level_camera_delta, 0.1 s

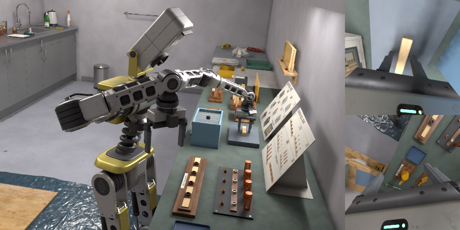R 6 482 1055, 0 100 0, 85 0 53, 110. L 456 764 1941, 0 100 0, -98 0 18, 46. Base. Camera 810, 2 34 94, 100 -6 0

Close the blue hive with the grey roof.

R500500500 L500500500500500500460
